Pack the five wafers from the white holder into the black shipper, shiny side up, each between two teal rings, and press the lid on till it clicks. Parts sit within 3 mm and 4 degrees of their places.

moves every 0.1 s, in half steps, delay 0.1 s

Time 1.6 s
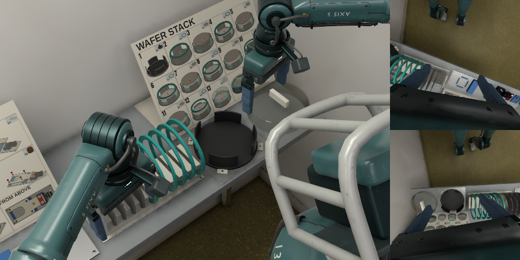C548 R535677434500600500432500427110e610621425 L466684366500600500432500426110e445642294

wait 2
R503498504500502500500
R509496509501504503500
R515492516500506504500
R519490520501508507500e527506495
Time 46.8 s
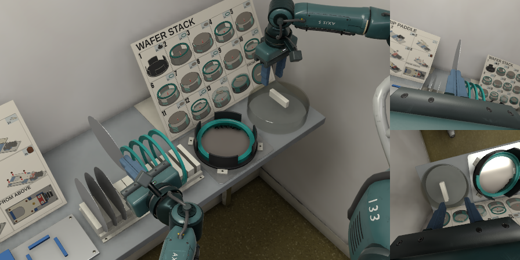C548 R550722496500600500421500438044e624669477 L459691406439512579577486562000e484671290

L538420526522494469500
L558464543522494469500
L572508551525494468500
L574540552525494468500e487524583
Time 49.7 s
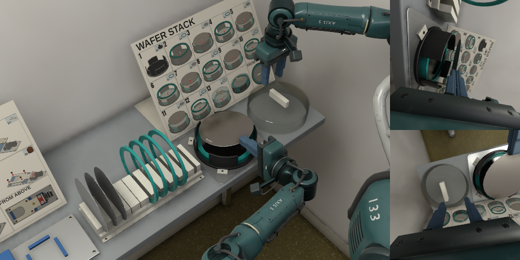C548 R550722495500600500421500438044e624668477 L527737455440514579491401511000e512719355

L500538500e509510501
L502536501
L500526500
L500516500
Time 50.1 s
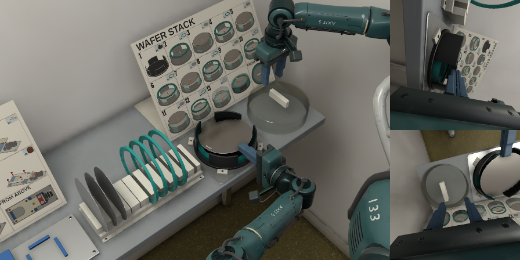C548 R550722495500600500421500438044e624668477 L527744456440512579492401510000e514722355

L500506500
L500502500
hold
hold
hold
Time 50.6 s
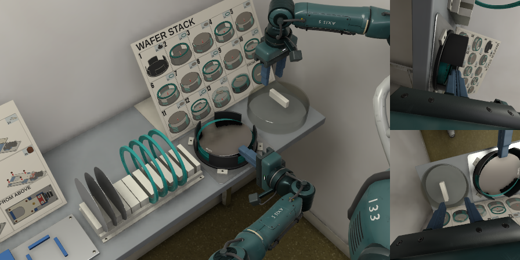C548 R550722495500600500421500438044e624668477 L527747455440512579492401510000e514723355

L500500500500500500518
hold
hold
hold
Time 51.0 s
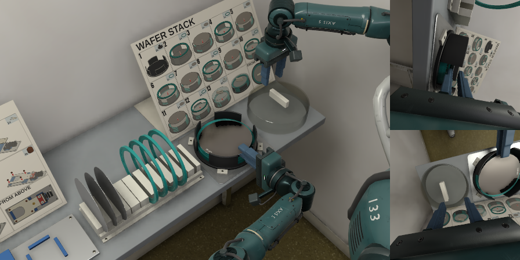C548 R550722495500600500421500438044e623668477 L527747455440513579492401510017e514723355

hold
L500500500495500497500
L499502502489500491500
L497502501480500486500
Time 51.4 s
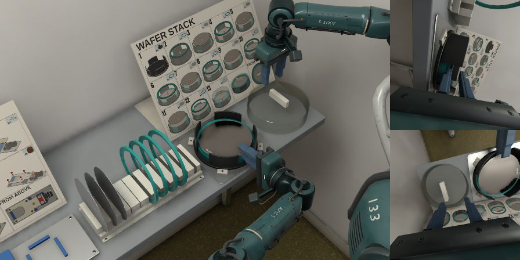C548 R550722495500600500421500438044e623668477 L527747456440516579491401513018e514723355

L497502501474500481500
L499500502473500480500
L501502503476500482500
L502502501479500484500
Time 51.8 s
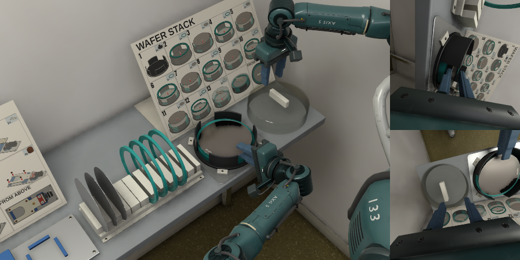C548 R550722495500600500421500438044e623668477 L527747456444537574477407530018e512720355

L500500500482500487500
L500500500487502490500
L500500500491500492500
L503498495492500493500e495488504
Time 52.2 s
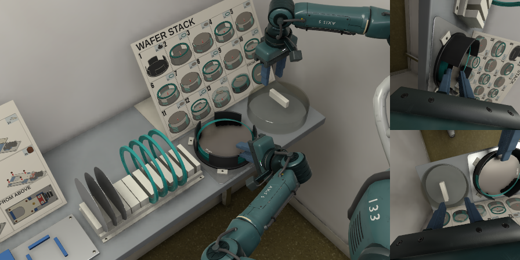C548 R550722495500600500421500438044e623668477 L527747456449551569470414541018e512718356

L509492489493500496500
L513484477495500501500
L518478473495502509500
L515474470492508518500
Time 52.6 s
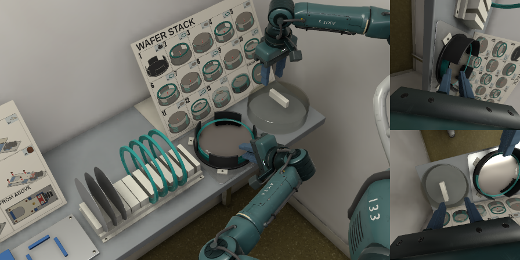C548 R550722495500600500421500438044e624668477 L529745452449554567469416545018e511716357

L510474467488512528500
L495478465486512531500
L483482465485512533500
L474486469485512533500
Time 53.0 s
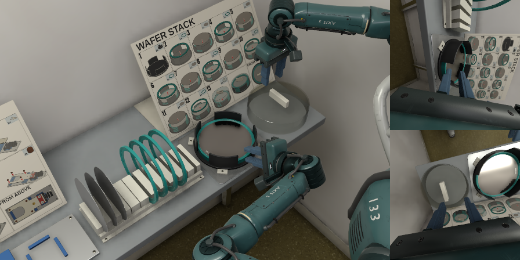C548 R550722495500600500421500438044e624668477 L530740445444549567490416554018e507713356

L468492472485512533500
L465494473485512533500
L464494475485512533500
L464494475485512533500
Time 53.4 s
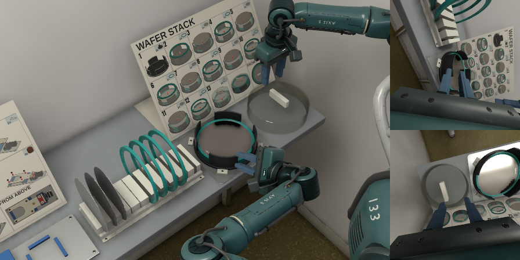C548 R550722495500600500421500438044e624668477 L523738439439542567516424562018e501707353

L466494476486512531500e472464484
L464494475486512531500
L464492475485512533500
L466492476485512533500
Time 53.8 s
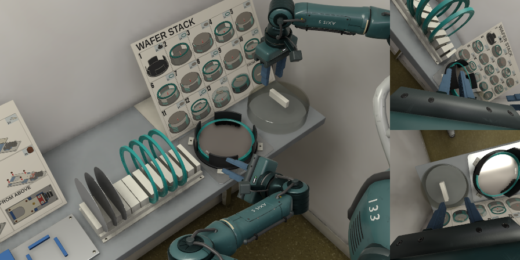C548 R550722496500600500421500438044e624669477 L515736433436533569540437567018e495700349

L466494476485512533500
L467494474485512533500
L466494476486512531500
L466492476486512531500
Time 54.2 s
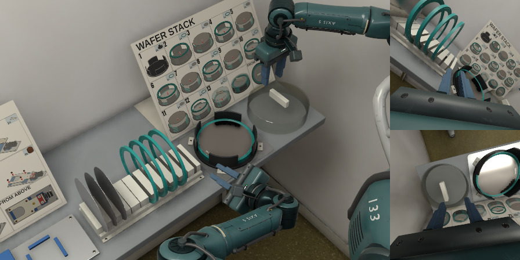C548 R550722496500600500421500438044e624668477 L508735428435525572560458568018e491693344

L466492476485512533500
L468494475485512533500
L467494477485512530500
L466496483486512529500
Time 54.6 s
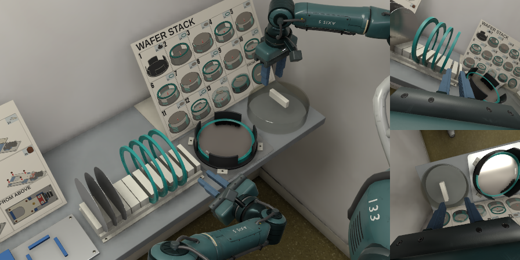C548 R550722495500600500421500438044e623668477 L501733422437517576573481565018e487687339

L468496491489510526500e489492471
L467500504492506518500e489512466
L465502517496504511500e495518476
L471504522e500512493
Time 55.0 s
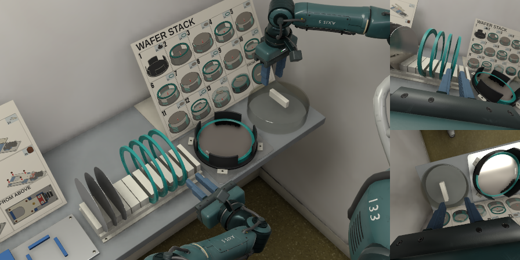C548 R550722495500600500421500438044e624668477 L493733422439513579579499561018e485684332

L477504524
R500500500 L486504520
L489502515
hold
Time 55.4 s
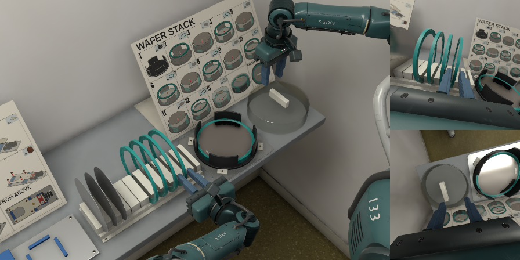C548 R550722495500600500421500438044e624668477 L489734426440512579579500561018e485686332

L499500502
hold
hold
L500500500500500500482
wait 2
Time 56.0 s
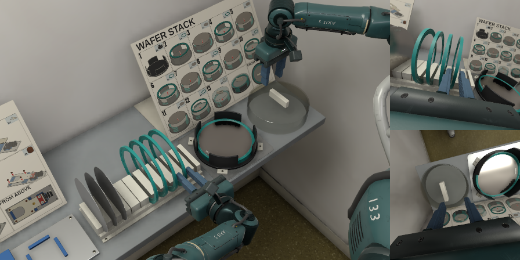C548 R550722495500600500421500438044e623668477 L488734427440512579579500561015e485686332

hold
hold
hold
L500494500
L502482501
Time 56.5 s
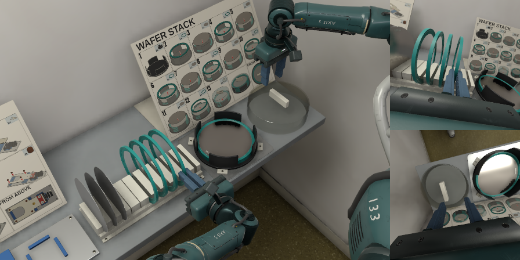C548 R550722495500600500421500438044e623668477 L488734427440512579579500561006e485686332

L500460500
L500434500
L499414502
L499400502e497436485
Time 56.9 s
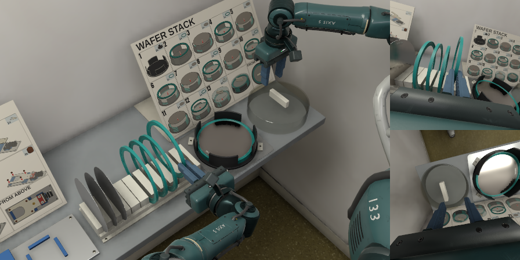C548 R550722495500600500421500438044e623668477 L488723427440512579579500561006e484681330

L500402500503498495500e498440480
L500412500512498484500e498456476
L504434505520496477500e500480488
L516456512522496474500
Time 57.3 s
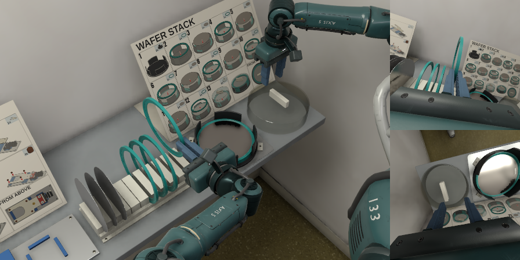C548 R550722495500600500421500438044e623668477 L489703427440512579578490561006e483669326

L528482519523496472500
L534508522523496472500
L535526523523496472500
L535532523524496470500
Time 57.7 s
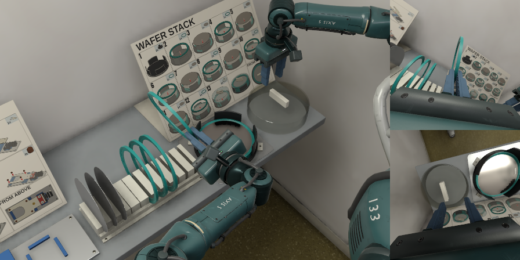C548 R550722495500600500421500438044e623668477 L495701431440512579571464560006e484672329

L535532523524496470500
L535532523523496472500
L534532522523498472500
L534532522523498472500e518546529
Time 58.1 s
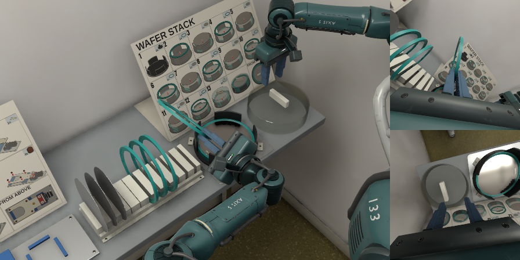C548 R550722495500600500421500438044e623668477 L502708436440511579559439553006e486684337

L534534522521496471500
L535534523521496471500
L534534522523496472500
L532534521523496472500
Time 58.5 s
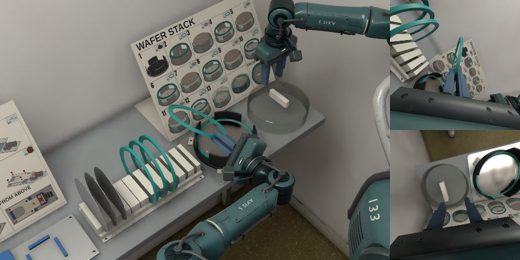C548 R550722495500600500421500438044e623668477 L510715441440511580542420542006e491695343

L533534523523496472500
L533534523523498472500
L533534523523498472500e533542519
L531534522521496471500e535540520
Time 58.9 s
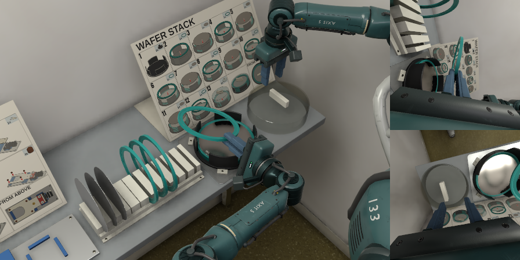C548 R550722495500600500421500438044e623668477 L517723446440510580522406528006e497707347

L532534521521496471500e537540517
L532534521520498473500
L529534521517498478500
L529534521514498483500
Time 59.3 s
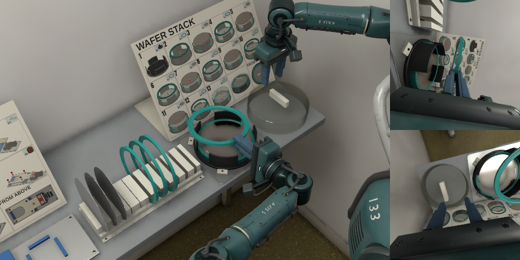C548 R550722495500600500421500438044e623668477 L523730451440510580501401513006e505715351

L526528519509498489500
L518520513
L509512508
hold
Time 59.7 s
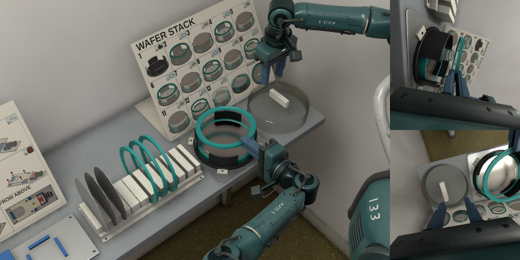C548 R550722495500600500421500438044e623668477 L528736454440509579494400507006e512720354

hold
hold
L500508500
L500516500
L500526500
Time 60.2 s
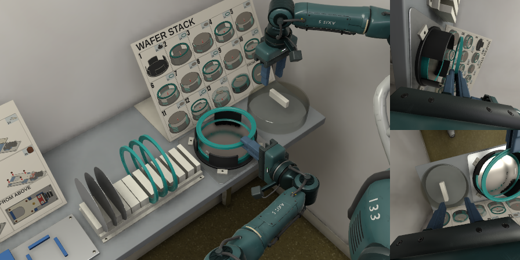C548 R550722495500600500421500438044e623668477 L528737454440510579494400508006e512721354

L500534500
L500536500
L500532500e506508501
L500524500e503504502
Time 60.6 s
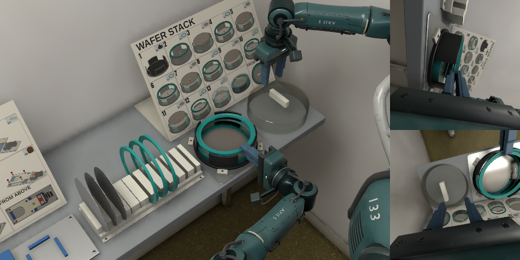C548 R550722495500600500421500438044e623668477 L528744454440509579494400508006e514723354

L500514500
L501508498
hold
hold
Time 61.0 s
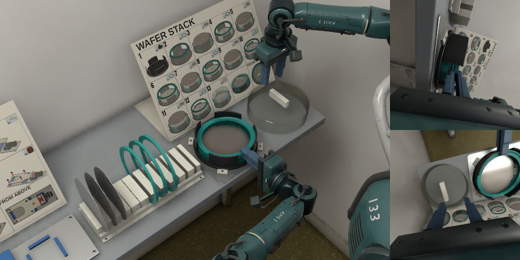C548 R550722495500600500421500438044e623668477 L528747454440509579494400507006e515724354

hold
hold
L499500502500500500510
L499500502500500500507
hold
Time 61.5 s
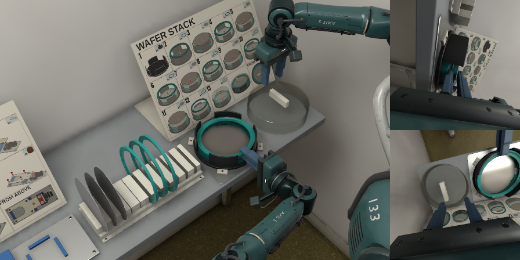C548 R550722495500600500421500438044e623668477 L528747454440509579494400507013e515724354

hold
L501498498
L508498491
L514498480
L516498468499500502500
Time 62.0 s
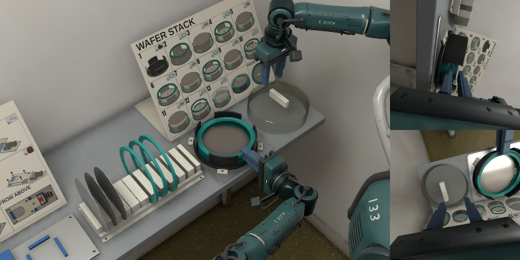C548 R550722495500600500421500438044e623668477 L529747453440509579494400507013e515724353

L508496458497500505500
L484494452490502513500
L458492448483504522500e447474465
L443490451477504528500e440462463
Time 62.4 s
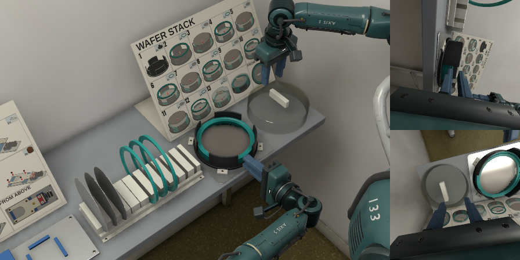C548 R550722495500600500421500438044e623668477 L528746444440509580501401513013e511725349

L440490456476504530500e446460462
L440490456476504530500e450460459
L439490453478504531500e452458459
L439490453478504531500e455456458
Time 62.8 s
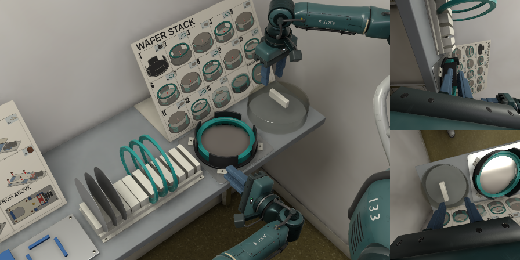C548 R550722495500600500421500438044e623668477 L515743434441510580524407530013e499716340

L440490456478502531500e457454454
L440490456477502528500e462454453
L440490456477504528500e467452453
L441490454476504530500e471454451
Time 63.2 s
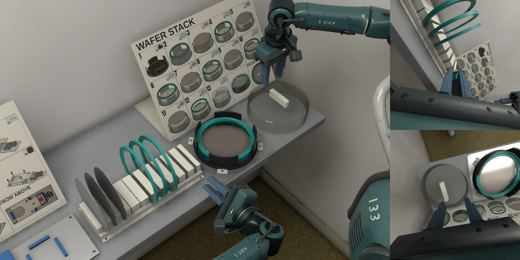C548 R550722495500600500421500438044e623668477 L502741424440511580544421544013e490707330

L441490454478504531500e473452450
L441490454479504529500
L440488456477504528500
L438490455476504530500
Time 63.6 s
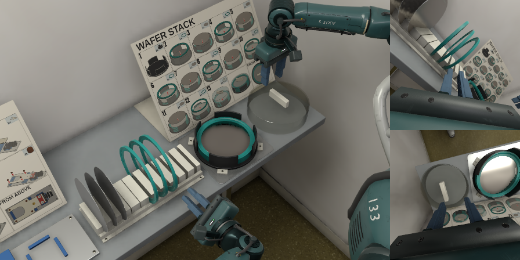C548 R550722495500600500421500438044e623668477 L489739414440511580561442554013e484696319

L441490454478504531500e491470435
L441490454478504531500e497480429
L439490453477502528500e502486428
L440488456477502528500e506488430
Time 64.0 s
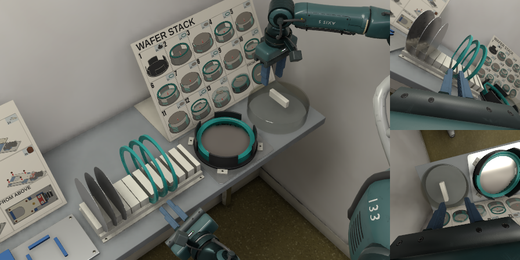C548 R550722495500600500421500438044e623668477 L476737404440512579573468560013e482689305

L442490457477504528500e510492434
L442492464480504527500
L447494476483504522500
L453498501488502516500
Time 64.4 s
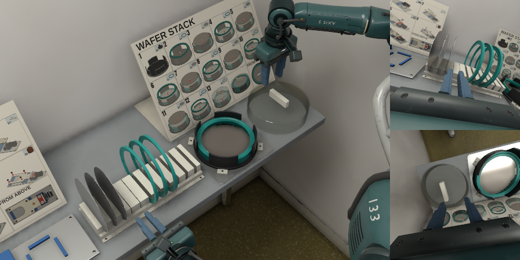C548 R550722495500600500421500438044e623668477 L464735395440512579579493561013e484687292

L458502522495500509500
L469506530
L478504526
L486504520498500499500
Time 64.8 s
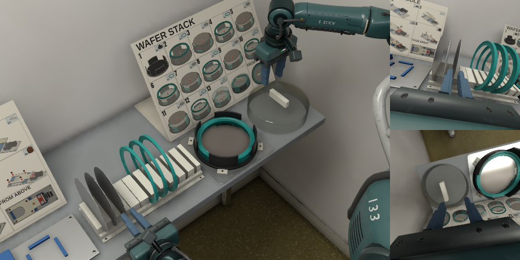C548 R550722496500600500421500438044e623668477 L456735399440512579579500561013e483686294

L490502513
L494500506500500500500
hold
hold
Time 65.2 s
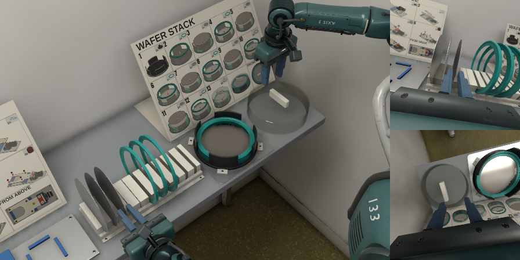C548 R550722495500600500421500438044e623668477 L454735402440512579579500561013e483686297

L500500500500500500487
hold
hold
hold
L502498501
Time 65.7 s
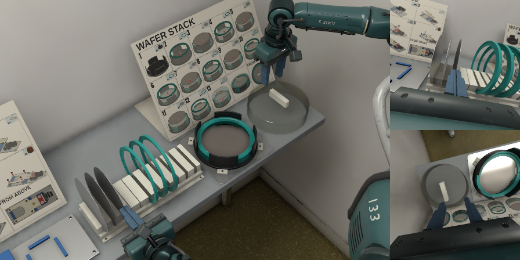C548 R550722495500600500421500438044e623668477 L454736402440512579579500561000e483686297

L502486501
L502470501
L501440503e500466484
L501414503e500448479
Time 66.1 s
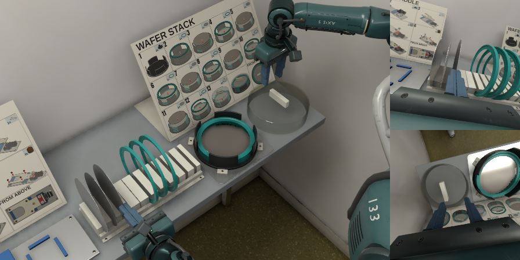C548 R550722495500600500421500438044e623668477 L454731402439513579579500561000e483685296

Re500502500 L500396500e503442474
L500392500e508444474
L497388501505498496500
L499390502509498489500
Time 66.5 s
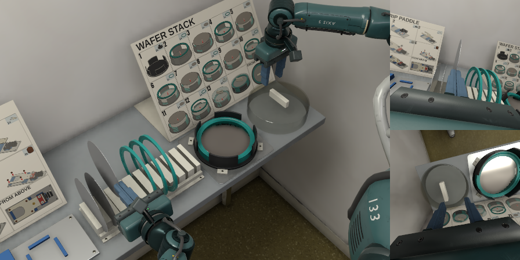C548 R550722495500600500421500438044e623669477 L454709402440512579579499561000e483673291

L505392503514498480500
L511396509520496473500
L531412522524494470500e504460514
L551436536524494470500e498464536
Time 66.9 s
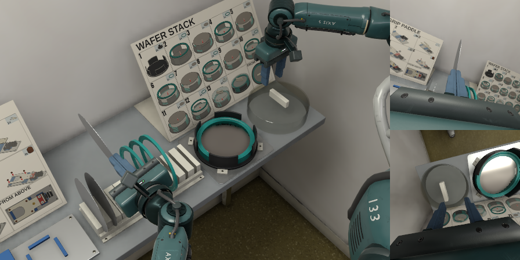C548 R550722495500600500421500438044e623669477 L456686403440513579576479562000e486664286

L565480547522494469500
L572522551523494467500
L574550552523494467500
L571560550524494470500
